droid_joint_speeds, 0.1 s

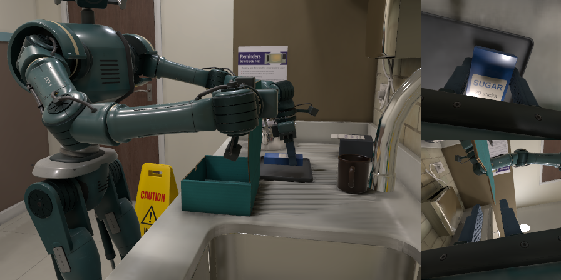R joints 59 40 -38 52 -36 95 97, 555 -234 271, -6 100 1, -100 -6 -2, 28. L joints 74 21 -79 63 -114 80 46, 618 147 53, 20 2 -98, 7 -100 -1, 56. Torso joints 475. Base. Camera 685 -973 336, -28 94 -20, 96 28 0

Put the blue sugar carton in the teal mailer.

[0.00, 0.00, 0.00, 0.01, 0.00, 0.00, 0.00, 0.74, 0.08, 0.62, 0.10, 1.05, 0.01, 0.19, 0.37, 0.56, 0.000, 0.000, 0.000, 0.00]
